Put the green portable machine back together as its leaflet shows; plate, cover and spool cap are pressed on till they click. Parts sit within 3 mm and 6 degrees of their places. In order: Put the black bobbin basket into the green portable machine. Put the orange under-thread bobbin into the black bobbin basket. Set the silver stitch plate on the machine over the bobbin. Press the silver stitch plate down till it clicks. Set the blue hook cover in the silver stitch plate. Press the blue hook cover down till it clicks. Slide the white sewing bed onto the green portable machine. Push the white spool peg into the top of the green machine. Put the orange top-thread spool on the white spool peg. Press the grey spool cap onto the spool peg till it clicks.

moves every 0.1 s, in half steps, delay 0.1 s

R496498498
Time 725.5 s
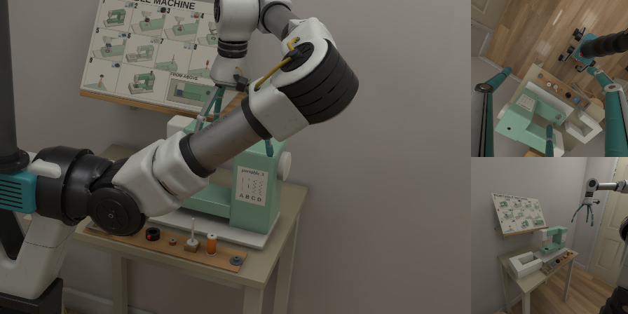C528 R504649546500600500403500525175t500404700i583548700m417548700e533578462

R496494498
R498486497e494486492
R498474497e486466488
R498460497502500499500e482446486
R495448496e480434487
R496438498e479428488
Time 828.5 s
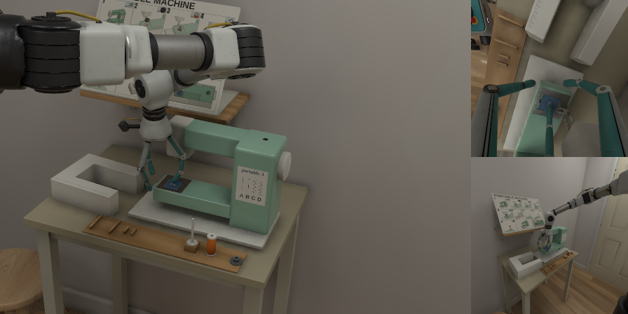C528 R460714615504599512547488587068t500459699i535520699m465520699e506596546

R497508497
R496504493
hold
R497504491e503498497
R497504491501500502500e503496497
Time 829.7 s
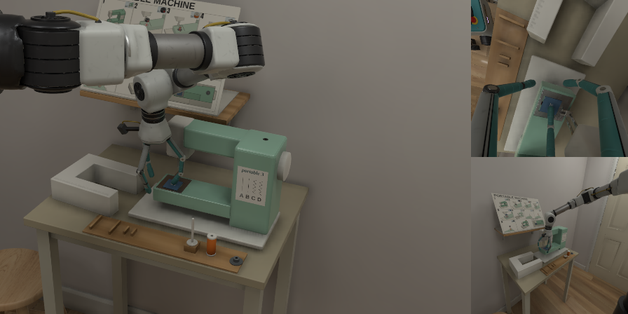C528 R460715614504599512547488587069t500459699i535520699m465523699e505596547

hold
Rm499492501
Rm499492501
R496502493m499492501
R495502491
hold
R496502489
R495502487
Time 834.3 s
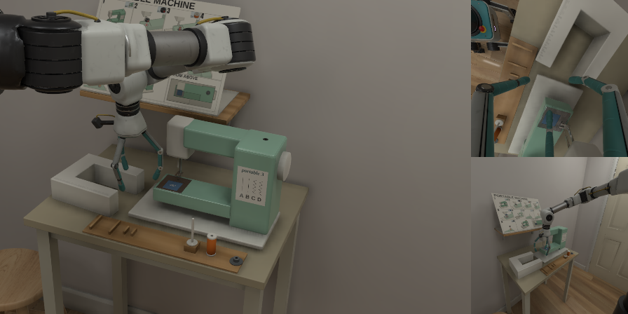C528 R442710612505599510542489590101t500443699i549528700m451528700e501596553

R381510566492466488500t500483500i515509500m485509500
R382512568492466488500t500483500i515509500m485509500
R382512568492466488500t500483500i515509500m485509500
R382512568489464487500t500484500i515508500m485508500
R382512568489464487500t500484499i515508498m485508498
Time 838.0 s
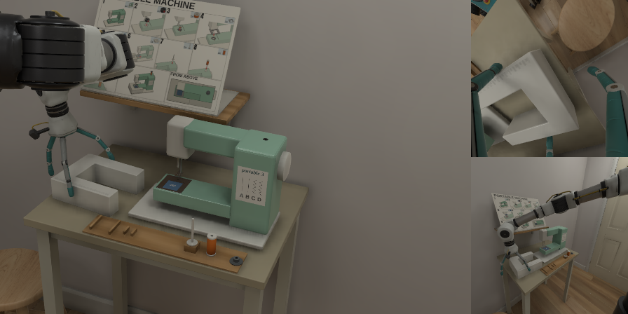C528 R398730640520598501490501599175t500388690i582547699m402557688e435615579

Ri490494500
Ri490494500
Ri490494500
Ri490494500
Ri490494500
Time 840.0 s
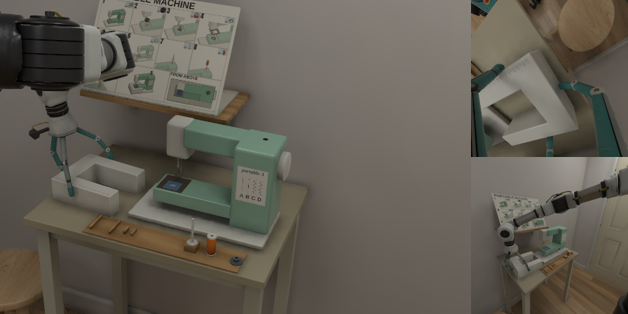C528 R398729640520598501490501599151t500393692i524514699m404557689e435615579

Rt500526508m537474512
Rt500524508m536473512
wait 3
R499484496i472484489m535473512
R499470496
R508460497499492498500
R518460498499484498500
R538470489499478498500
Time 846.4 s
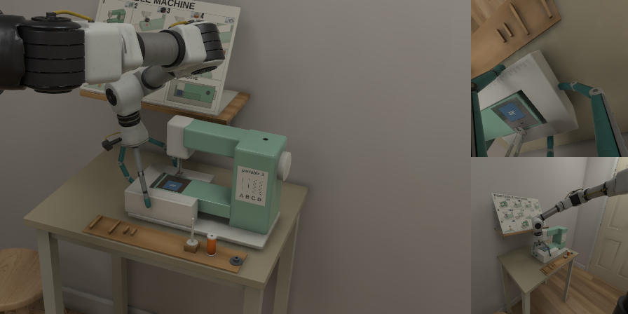C528 R451725623520598503480501598150t500394691i523515700m404557689e485602565

Rt497520507
Rt497519506m532475511
Rt497519507i477490492m531475511
Rt497519506m532474511
Rt497519506m533474511
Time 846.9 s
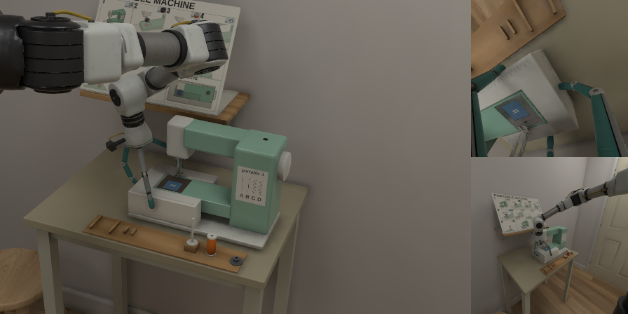C528 R453725622519598503480501598150t500395691i523515700m404558689e486602564

R502498495500500500500t497514505i482492495m525480510
Rt499505502i494497499m508493504
Rt500499500i501500500m499500500
Rt500498499i501501500m499500499
Rt500498498m498500498
Rt500498499i501501500m498500498
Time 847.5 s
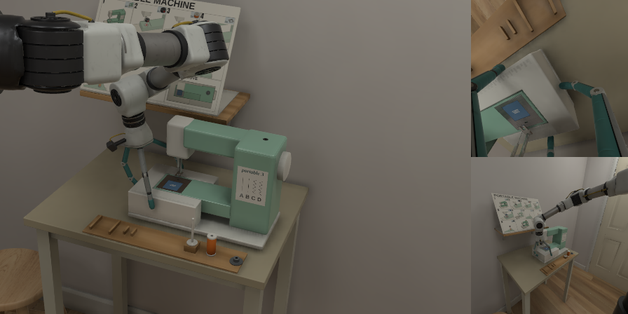C528 R453725622519598503480500598155t500393691i525516700m403559688e487602564

Rt500492497i505503499m494502496
Rt500487495i516508499m491503496
Rt500488494i526513498m492503496
Rt500492496i529515499m492502496
R499496498i527515500m494501497
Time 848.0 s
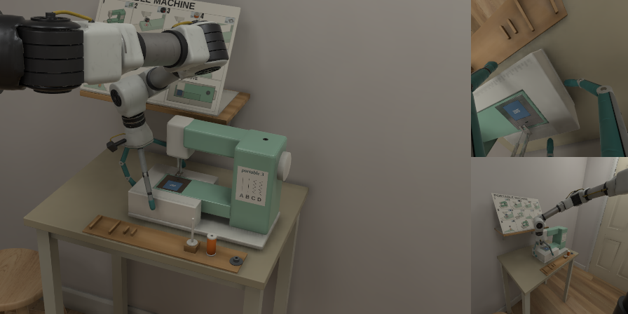C528 R453725622519598503480501598175t500380685i541525700m395562684e487602564

Rt500497499i521512500
Ri517510500m496500498
Ri515509500
Ri515508498
Ri514508494
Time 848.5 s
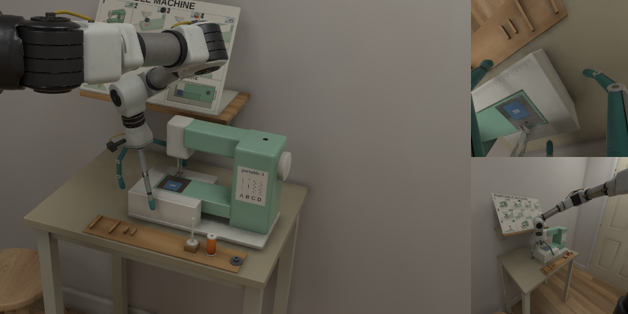C528 R453725622520598503480501598175t500375683i578545699m392563682e486602564

Ri514508491
Ri515509488m497499499
Ri514508489m498499498
Ri509505493
hold
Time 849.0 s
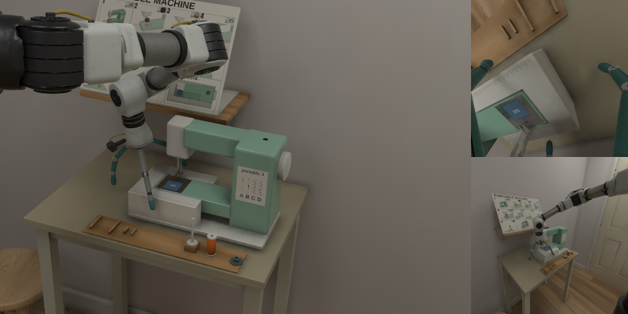C528 R453725622520598503480501598175t500375683i600558687m392562682e486602564

hold
R484486503
R467474507
R437460509t500501500m495502497
R417450499t500503501m498502499
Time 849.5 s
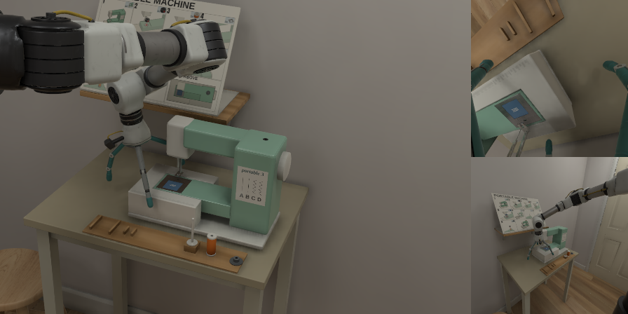C528 R451723623520598503480501598175t500375683i604560684m393560683e486601565

R406444473t500504501m499502499
R410442446500502500500t500503501i498499501m504499501
R432446426500506500500t500507504i493496506m509496506
R464454419501512502500t500511507i490494508m511494508
R505466422501520504500t500512508i490494508m510494508
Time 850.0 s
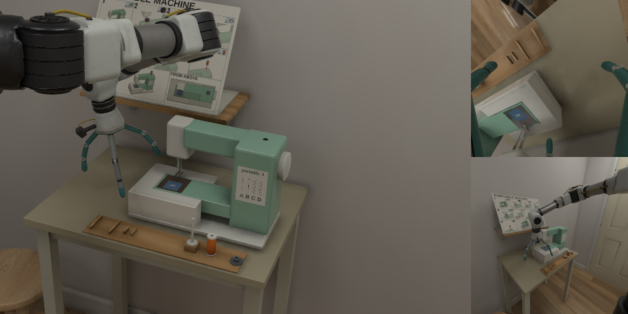C528 R434712615519598503482500598175t500383687i601558687m397559685e482597568

R539476428500528506500t500510507i489494508m509495507
R560482435501532508500t500511507i489494508m511494508
R570484440501532508500t500512506i490494506m511494507
R575486441501532508500t500512504i490494503m511494505
R575488442501534508500t500511502i490494502m510494503
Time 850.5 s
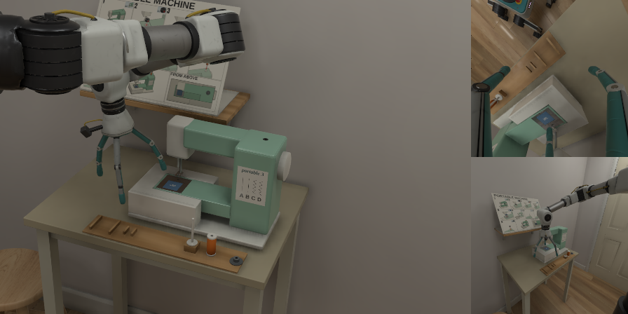C528 R443708602515599501501499600175t500403699i584548699m414550698e495593558

R577488442503534508500t500511500i490495500m508495501
R575488442502534506500t500512500i489494500m510494501e566486416
R575488442502532506500t500512500i490494500m511494500
R575488442500532506500t500512500i490494500m510494500
R575488442501534508500t500512500i490494500m510494500
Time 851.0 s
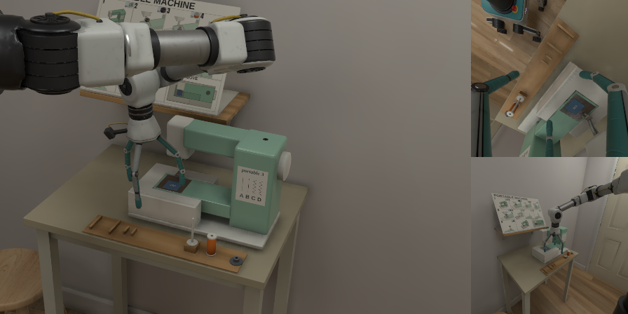C528 R459706590510599500525498597143t500423700i567539700m431540700e510591542

R576488444503534508500t500512500i490494500m510494500
R575488442503534508500t500512500i490494500m510494500
R577488442502532506500t500512500i490494500m510494500
R577488442502532506500t500512500i490494500m510494500
R574490443503532508500t500512500i490494500m510494500
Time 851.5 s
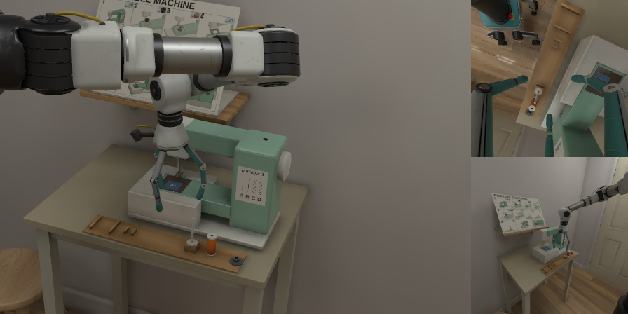C528 R475704579504600500547498588106t500443699i551529699m446531700e520589521

R565494450502530506500t500512500i490494500m510494500
R553502458502524506500t500512500i490494500m510494500
R535514471501516504500t500512500i490494500m511494500
R518522483t500512500i490494500m511494500
R506520492t500512500i490494500m511494500
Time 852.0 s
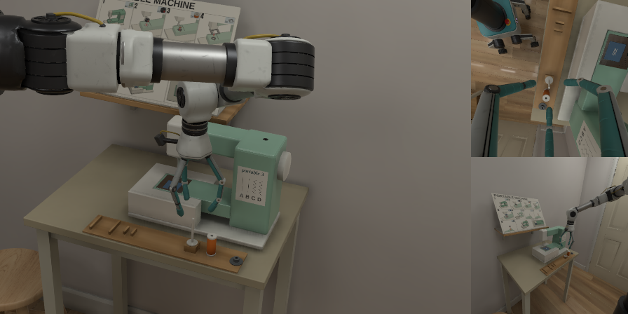C528 R486705570500600500562500579068t500462700i535520700m463521700e525588504

Rt500512500i489494500m511494500
Rt500512500i489494500m511494500
Rt500505500i489494500m511494500
Rt500505500i496498500m509495500
Ri496498500m505497500
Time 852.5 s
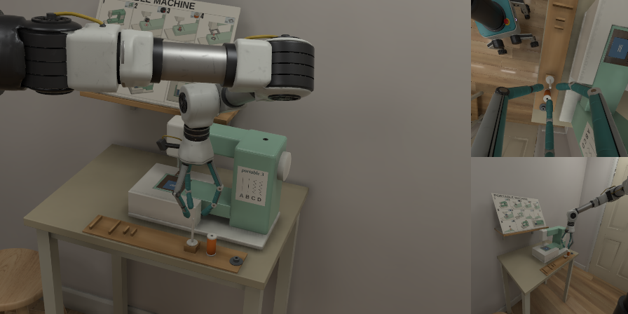C528 R487707570500600500562500578031t500478700i518511700m480512700e525588504

Rt500503499i497498499m502499499
Rt500506498i490494497m507496497
Rt500501500i499500500m501499500
Rt500499501i502501501
hold
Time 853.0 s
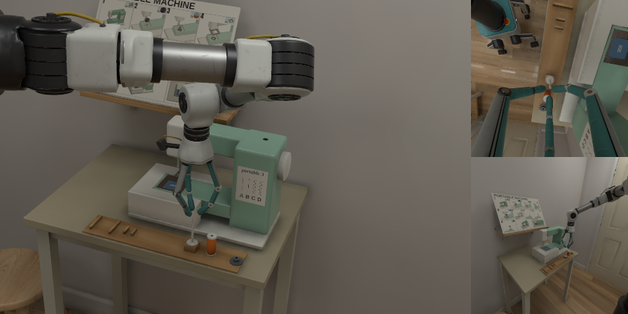C528 R487707570500600500562500578019t500484699i513508698m486508698e525588504

hold
R498510501
R496524501499500498500
R496544501
R496558501
R499560498
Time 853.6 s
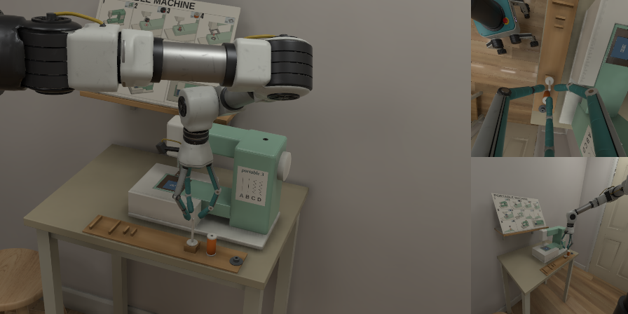C528 R487711571501600500562500578023t500482699i516509699m485509699e524589506

R499554498500500500500
R499542496
R497528497
R497514497
hold
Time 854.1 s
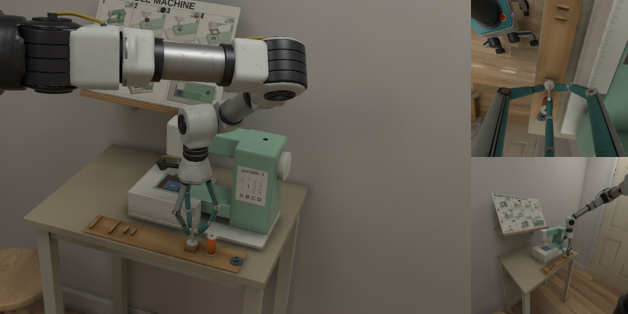C528 R487722570501600499562500578023t500482699i516509699m485509699e523592512

hold
Rt500503500i498499500m502499500
Rt500505500i496498500m504498500
Rt500505500
Rt500505500i496498500m504498500
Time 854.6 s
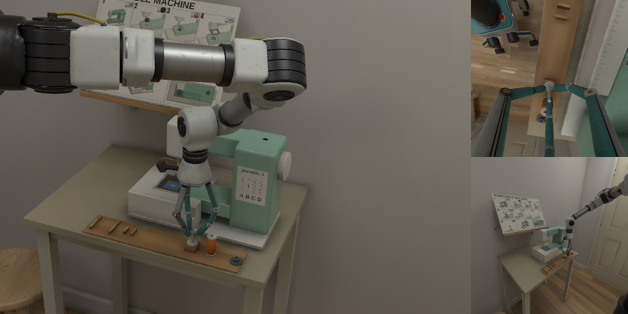C528 R487722571501600500562500578017t500486699i513508699m487507699e523592513

Rt500505500i496498500m504498500
Rt500505500i496498500m504498500
Rt500505500i496498500m504498500
Rt500505500i496498500m504498500
Rt500501500i496497500m504497500
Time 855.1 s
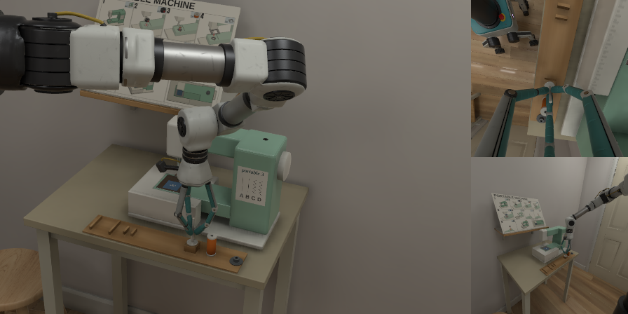C528 R487722571501600500562500578004t500493700i508505700m492505700e523592513

R497498499t500503498i496497498m504497498
Rt500507497i491495496m509495496
Rt500509496i490495495m510495495
hold
hold
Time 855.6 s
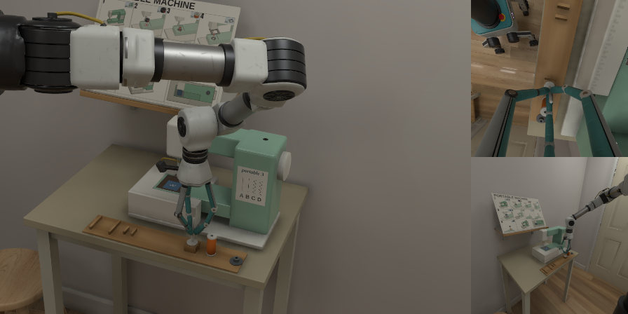C528 R487722571501600500562500578001t500494699i507504699m493504699e523592513

R499482496t500507498i490494496
R499468498
R499450498
R501438502500502500500
R513418508500510500500
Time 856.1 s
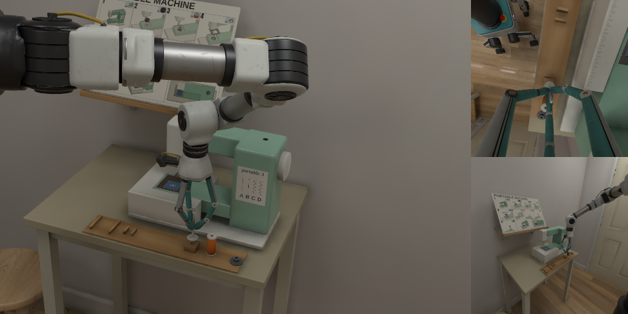C528 R487718571501600500562500578001t500495699i507504699m493504699e523591511

R524398515500518500500
R539384521500524500500
R546376524500524500500
R553376531500522500500
R558376535500520500500
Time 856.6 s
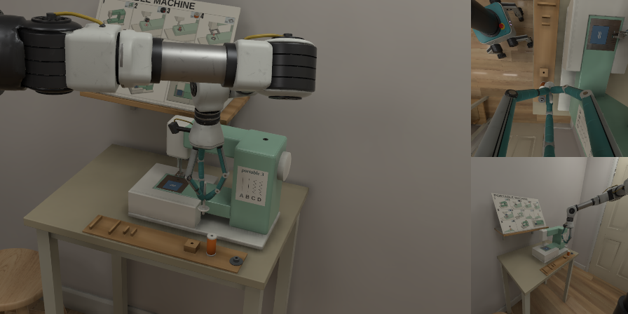C528 R494696575500600500572500570001t500495699i507504699m493504699e525587501

R561378536498520501500
R564378537498520501500
R563378536500520500500
R564380537499520498500t500506498m510496496
R563384536499520498500
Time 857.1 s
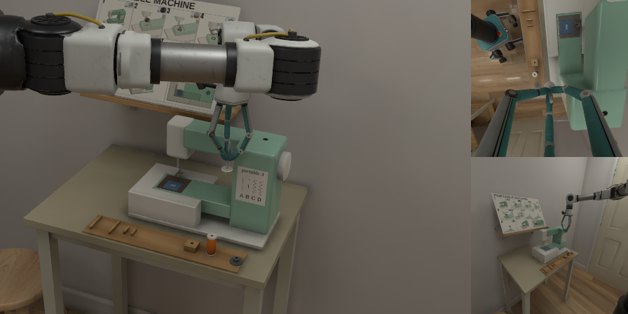C528 R507672583500600500581500559001t500495699i507504699m494504699e526585497

R566394539499522498500
R569422546500522500500
R571450554500518500500
R570478563499512498500
R566494568
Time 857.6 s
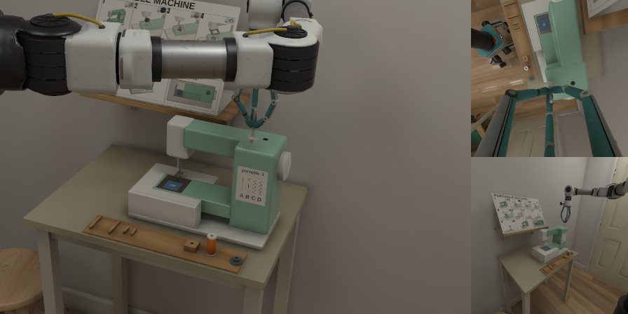C528 R522655592499600500588501547001t500494699i507504699m494504699e525584502

R552502558
R538504542
R520502523
hold
hold
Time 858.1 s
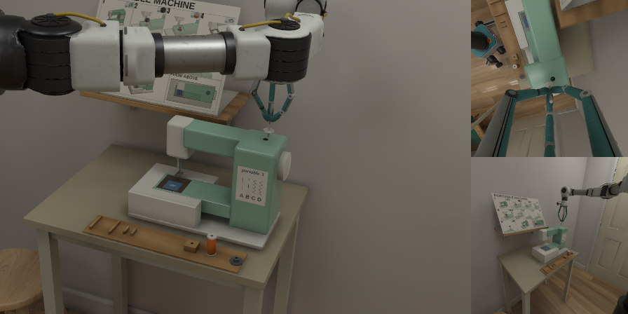C528 R531656603500600499589500545001t500494699i507504699m494504699e523584513

hold
hold
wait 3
Ri489495495
hold
hold
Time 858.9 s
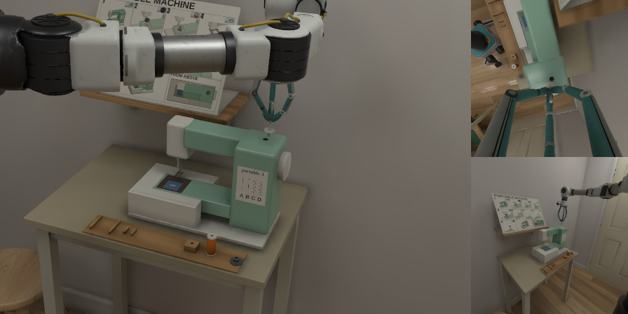C528 R531656603501600499589500545001t500494699i507504699m494504699e523584513

hold
hold
R497496497
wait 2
R489504506502500499500
R484510514
R484518514502500499500
R489520510
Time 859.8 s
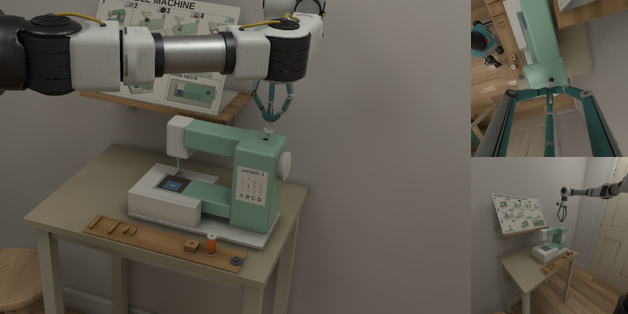C528 R530657604501600500589499545001t500495699i507504699m494504699e523584514

R493518504
R496514499
hold
R497504497
hold
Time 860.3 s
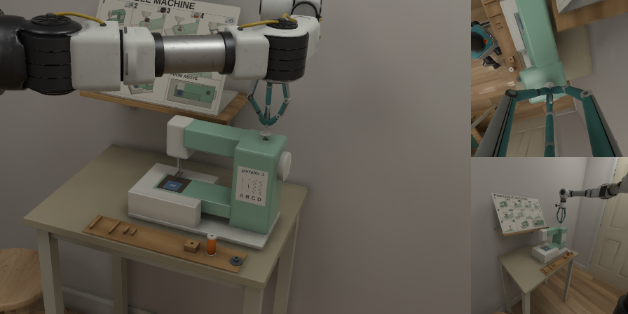C528 R529660606501600501589499545001t500495699i507504699m494504699e522585515

hold
R499498496
R499492496
R499494496
R499498496
R497502497
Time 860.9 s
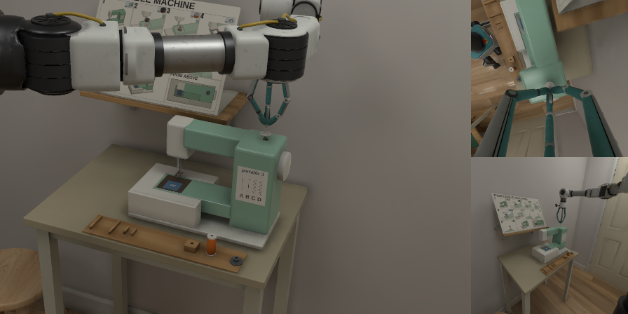C528 R529660606501600500589499545001t500495699i507504699m494504699e522585515

R497504497
hold
hold
R497498499
R497492497
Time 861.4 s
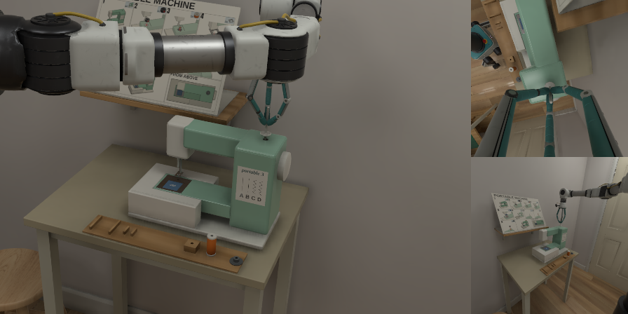C528 R529660606501600501589499545001t500495699i507504699m494504699e522585515

R497494497
R497498499
R496502499
R495504498
R497504497
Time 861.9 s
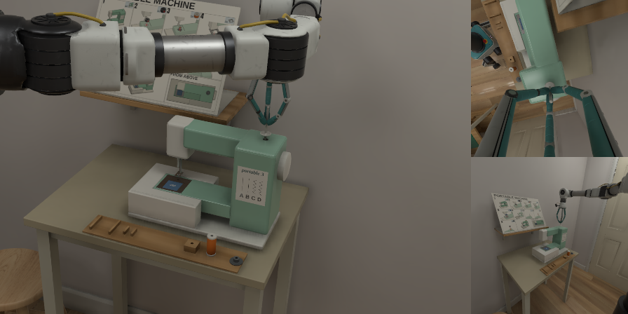C528 R529660606501600501589499545001t500495699i507504699m494504699e522585516

hold
hold
R499498496
R499492496
R501494496
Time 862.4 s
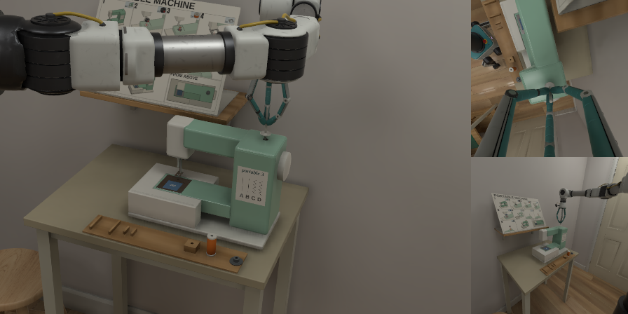C528 R529660606501600501589499545001t500495699i507504699m494504699e522585516

R501498496
R501502496
R499504496
R499504496
hold
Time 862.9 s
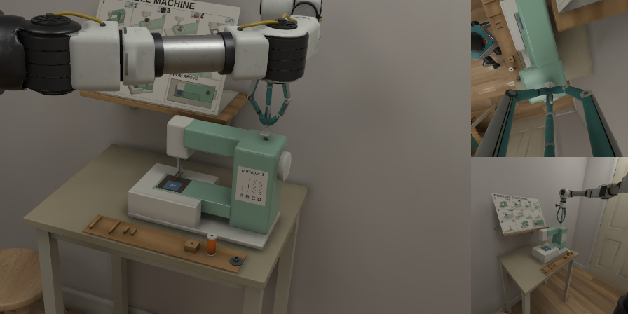C528 R529660606501600501589499545001t500495699i507504699m494504699e522585515

hold
R499498496
R497492497
R497494497
R494498496
R494502496
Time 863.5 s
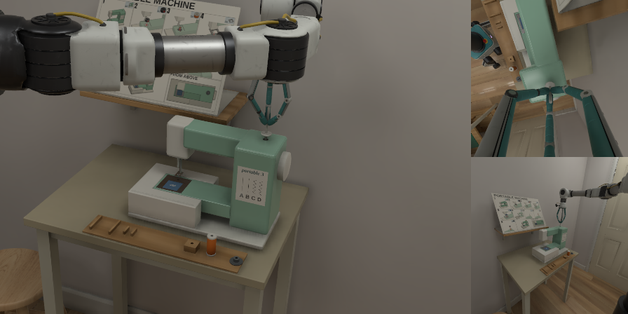C528 R529660605501600500589499545001t500495699i507504699m494504699e522585515

R494504496
hold
hold
hold
hold
R497502497
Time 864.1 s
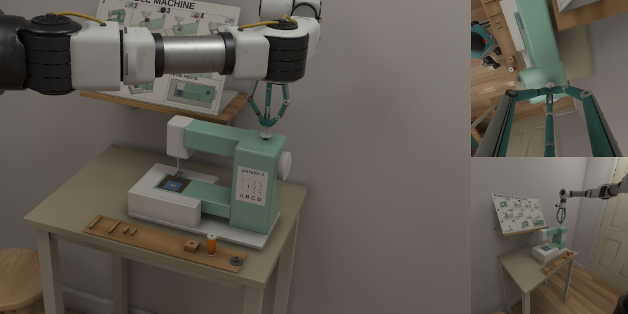C528 R529661605501600500589499545001t500495699i507504699m494504699e522585515

R497508499
R497514499
R497514499t500504499i493496498m508496497
Rt500501499i497499499m503499499
Rt500499500i501500500m499500500
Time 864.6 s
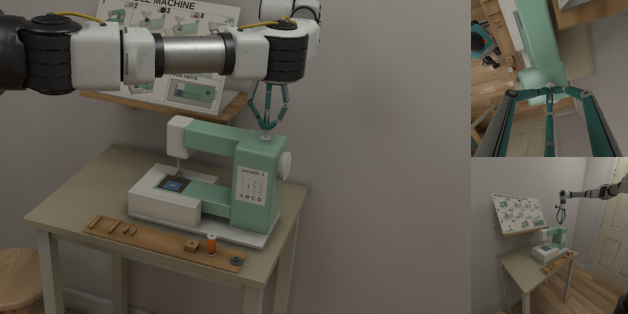C528 R529664605501600500589499545002t500494699i507504699m494504699e522585515

Rt500499500i501501500m499501500
Rt500498500i501501500m498501500
Rt500497500i502501500m498501500
Rt500493500i505503500m495503500
Rt500490500i508504500m492504500
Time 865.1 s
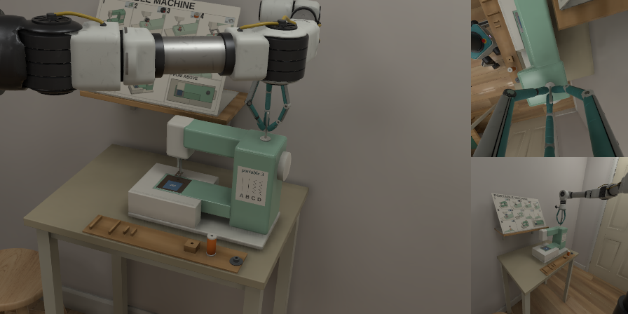C528 R529664606501600500589499545008t500491699i510506699m491506699e522585515

Rt500491500i506503500
hold
hold
hold
R499480496
R499460496
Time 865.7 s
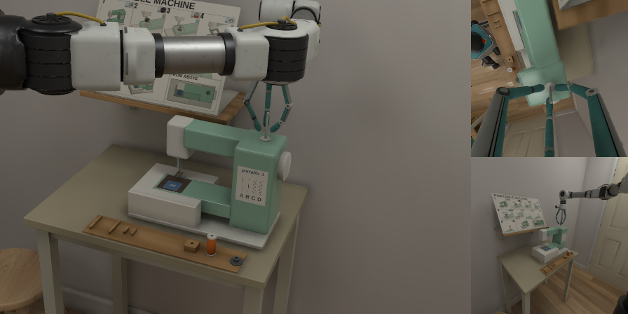C528 R529664605501600500589499545025t500481699i516510699m483510699e522585515

R497434497
R496420493
R491426480
R484446459
R473468429
